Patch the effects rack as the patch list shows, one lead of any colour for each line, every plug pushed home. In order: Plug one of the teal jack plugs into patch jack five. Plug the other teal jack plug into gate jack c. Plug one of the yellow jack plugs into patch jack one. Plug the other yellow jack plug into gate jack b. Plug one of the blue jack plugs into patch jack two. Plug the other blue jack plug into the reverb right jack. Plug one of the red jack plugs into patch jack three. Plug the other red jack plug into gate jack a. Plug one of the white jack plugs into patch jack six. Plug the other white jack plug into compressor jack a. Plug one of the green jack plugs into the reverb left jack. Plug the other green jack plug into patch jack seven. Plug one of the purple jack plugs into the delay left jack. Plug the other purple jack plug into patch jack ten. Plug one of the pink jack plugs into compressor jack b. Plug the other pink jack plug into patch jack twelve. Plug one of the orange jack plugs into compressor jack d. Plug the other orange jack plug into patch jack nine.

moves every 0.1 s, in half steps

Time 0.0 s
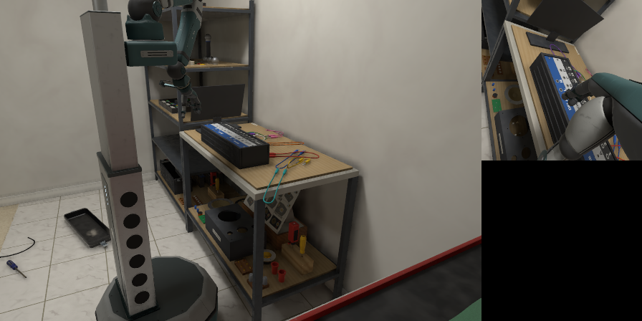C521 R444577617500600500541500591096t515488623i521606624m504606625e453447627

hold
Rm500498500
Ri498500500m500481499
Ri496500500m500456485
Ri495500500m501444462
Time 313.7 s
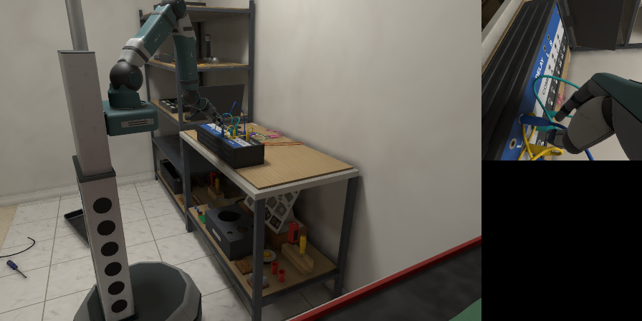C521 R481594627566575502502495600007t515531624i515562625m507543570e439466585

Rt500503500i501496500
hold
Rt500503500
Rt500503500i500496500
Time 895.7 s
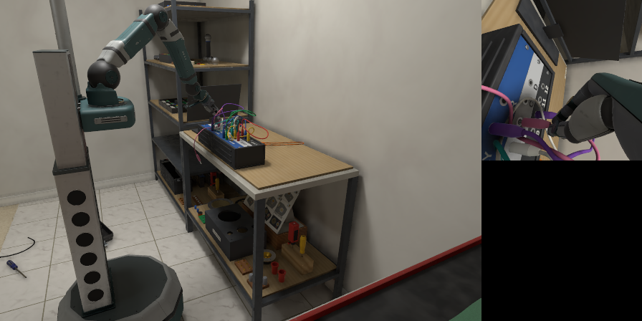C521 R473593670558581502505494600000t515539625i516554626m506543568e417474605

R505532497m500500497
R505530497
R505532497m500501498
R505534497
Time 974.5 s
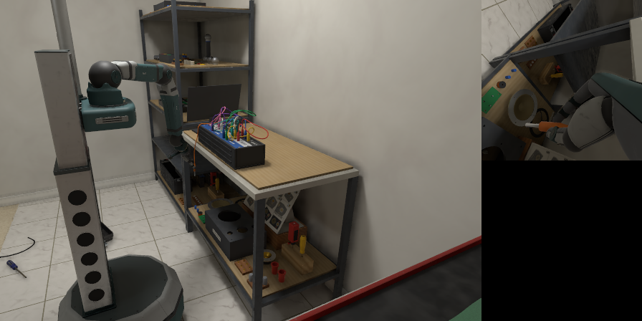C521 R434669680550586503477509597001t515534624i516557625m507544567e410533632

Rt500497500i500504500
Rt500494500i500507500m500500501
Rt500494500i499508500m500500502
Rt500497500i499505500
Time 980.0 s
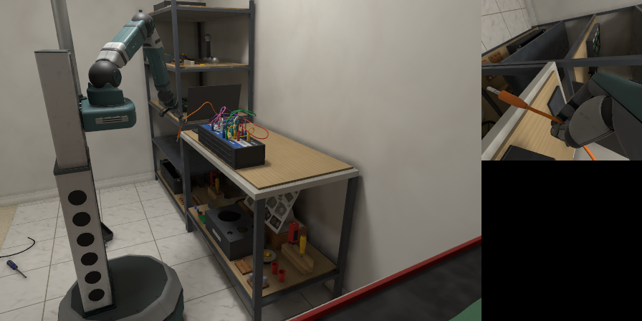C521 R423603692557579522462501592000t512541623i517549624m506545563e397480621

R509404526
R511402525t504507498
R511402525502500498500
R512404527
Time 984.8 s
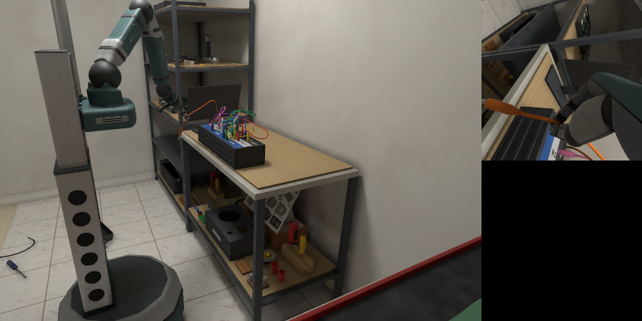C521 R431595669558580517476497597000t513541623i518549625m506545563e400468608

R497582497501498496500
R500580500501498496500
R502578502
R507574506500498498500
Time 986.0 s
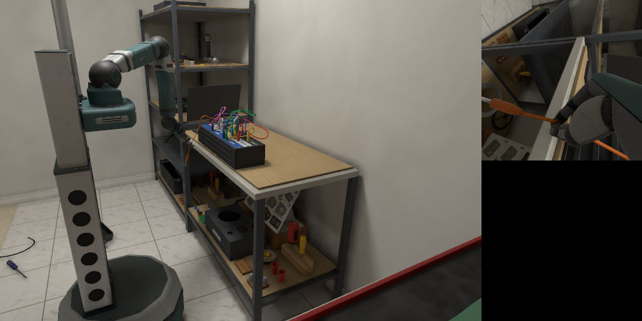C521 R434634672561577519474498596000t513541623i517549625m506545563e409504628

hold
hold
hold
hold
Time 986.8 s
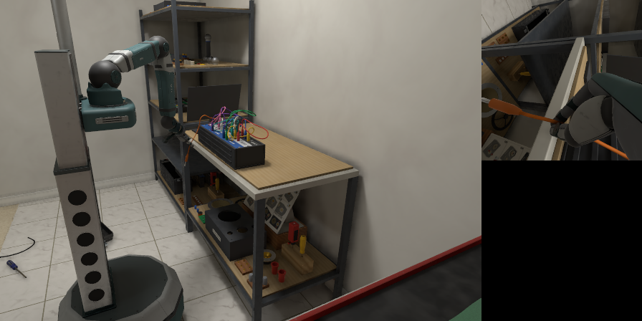C521 R434634672561577519474498596000t513541623i517549625m506545563e409503628

hold
hold
hold
hold
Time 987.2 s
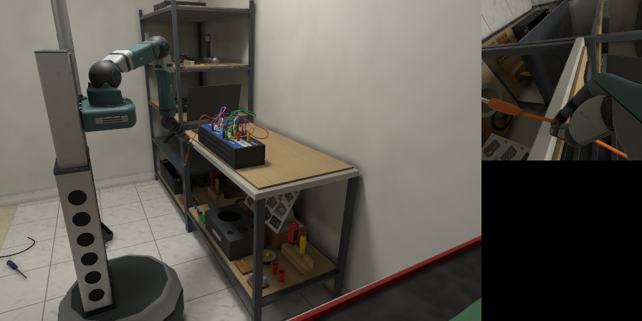C521 R434634672561577519474498596000t513541623i517549625m506545563e409503628

hold
hold
Rt503505498i500497498m500499502
Rt503495500i499508500m500499506
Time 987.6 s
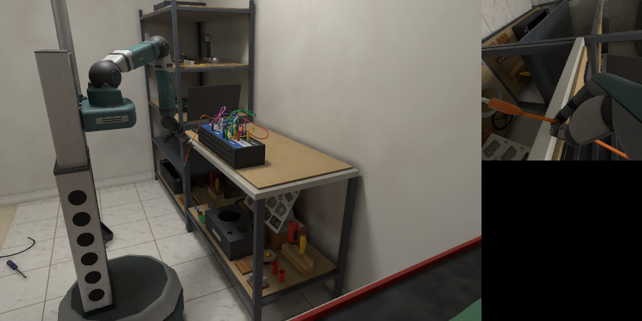C521 R434634672561577519474498596000t512540623i517549625m506545563e409503628

Rt502488501i498516501m500499510
Rt502488501i498515501
hold
Rm500500502
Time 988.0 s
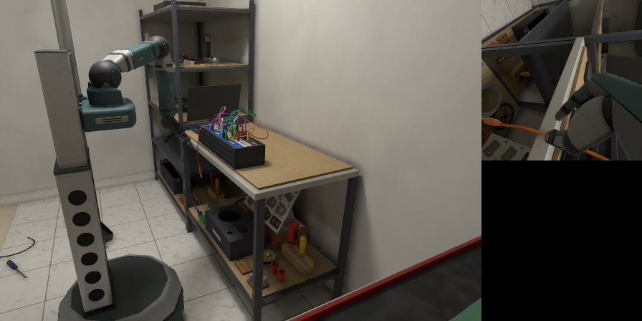C521 R434634672561577519474498596011t515529624i515565626m507544573e409503628

Ri500502500m500500502
hold
hold
R500498500
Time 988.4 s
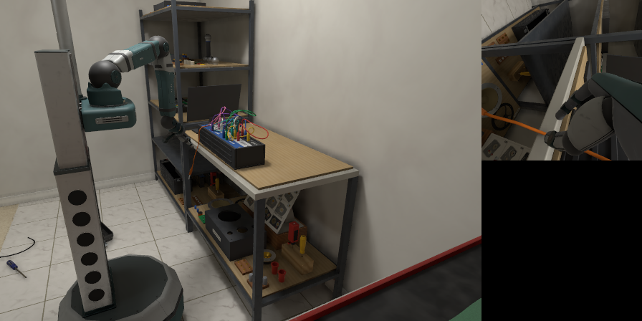C521 R434634672561577519474498596012t515528624i515566625m507544574e409503628

R489486495502498500500
R477476491502496498500
R468492487502494498500
R466520486503492497500
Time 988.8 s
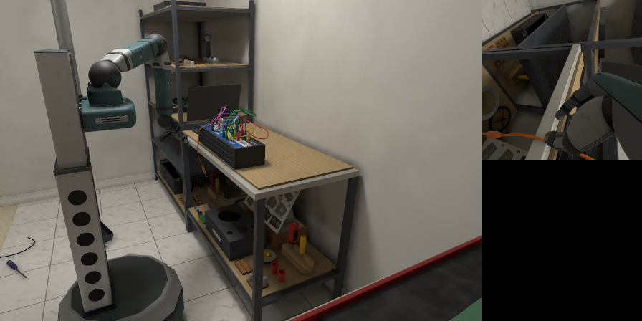C521 R429632670561576522471496596012t515528624i515566625m507544575e407501628

R468544487503492497500
R474552488503494497500
R476554489503494497500
R476552489503494495500
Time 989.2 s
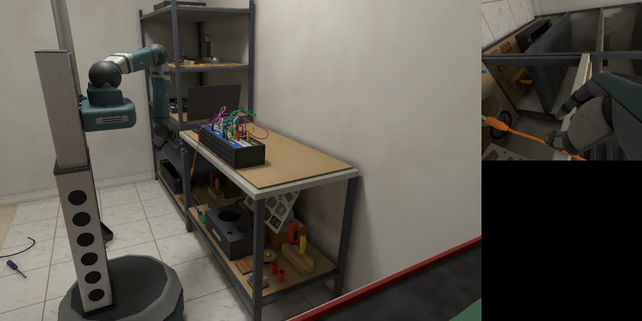C521 R424642668562574526466495594012t515528624i515566625m507544575e406512632

R483534492503496497500
R493514496
hold
R498500500500500500500
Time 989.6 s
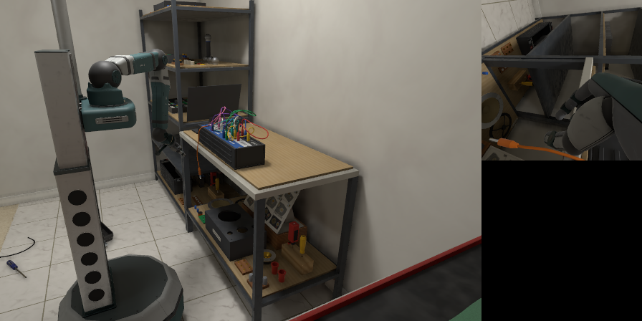C521 R423645667563573528465495593012t515528624i515566625m507544575e405517633

hold
hold
hold
hold
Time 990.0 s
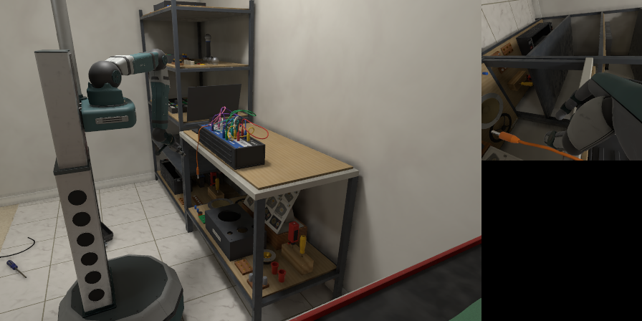C521 R422645667563573528465495593012t515528624i515566626m507544575e405517633

hold
hold
hold
hold
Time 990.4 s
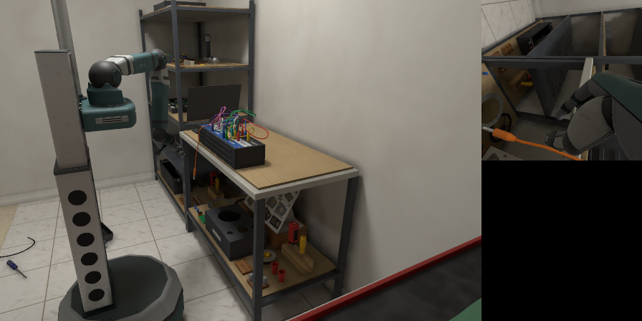C521 R422645667563573528465495593012t515528624i515566625m507544575e405517633

hold
hold
hold
hold
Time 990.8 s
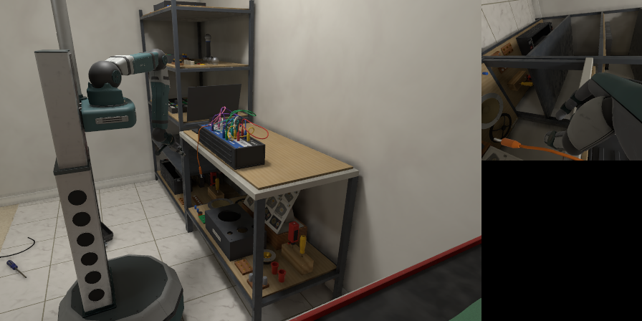C521 R422645667563573528465495593012t515528624i515566626m507544575e405517633

hold
hold
hold
hold
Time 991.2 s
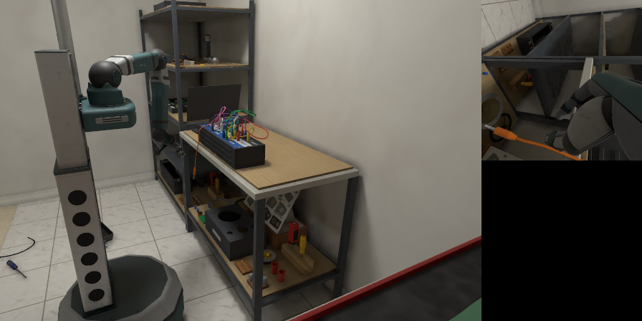C521 R422645667563573528465495593012t515528624i515566626m507544575e405517633

hold
hold
hold
hold
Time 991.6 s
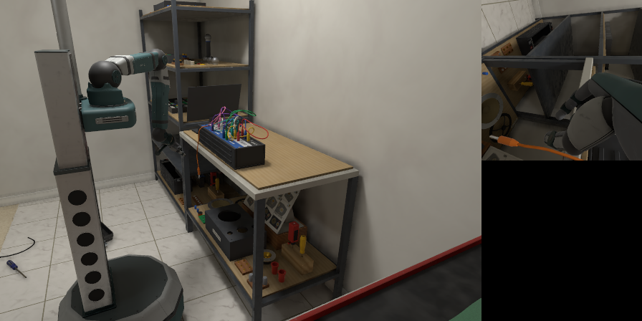C521 R422645667563573528465495593012t515528624i515566625m507544575e405517633

hold
hold
hold
hold
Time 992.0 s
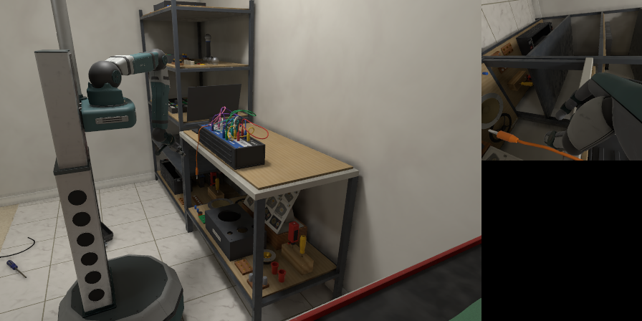C521 R422645667563573528465495593012t515528624i515566625m507544575e405517633

hold
hold
hold
hold
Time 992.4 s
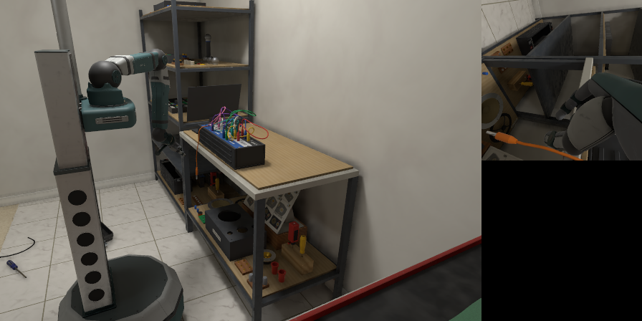C521 R422645667563573528465495593012t515528624i515566626m507544575e405517633

hold
hold
hold
hold
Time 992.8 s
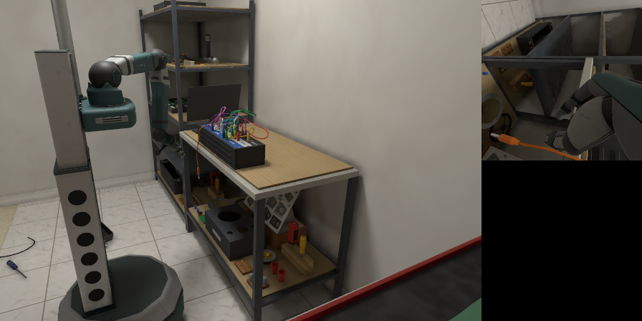C521 R422645667563573528465495593012t515528624i515566625m507544575e405517633

hold
hold
hold
hold
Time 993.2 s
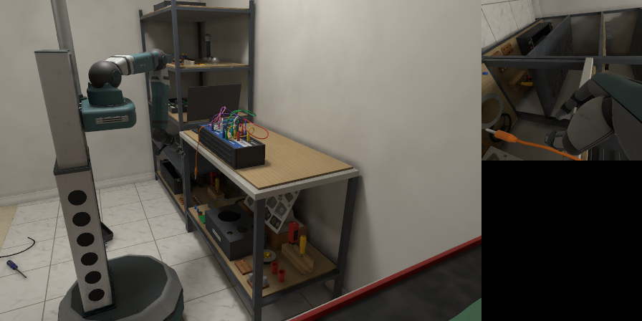C521 R422645667563573528465495593012t515528624i515566625m507544575e405517633

hold
hold
hold
hold
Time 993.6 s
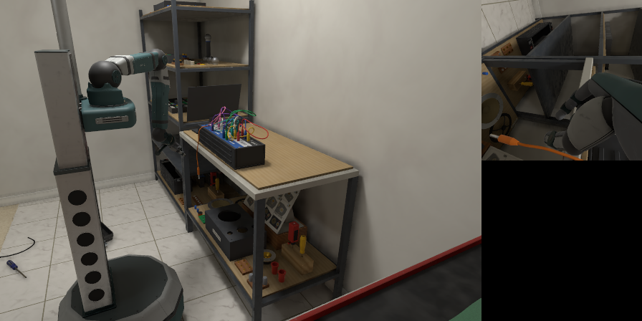C521 R422645667563573528465495593012t515528624i515566626m507544575e405517633

hold
hold
hold
hold
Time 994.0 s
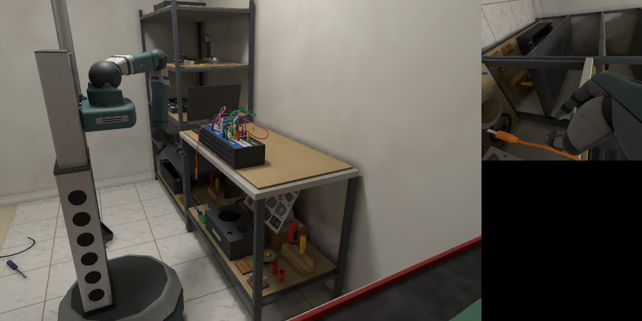C521 R422645667563573528465495593012t515528624i515566625m507544575e405517633

hold
hold
hold
hold
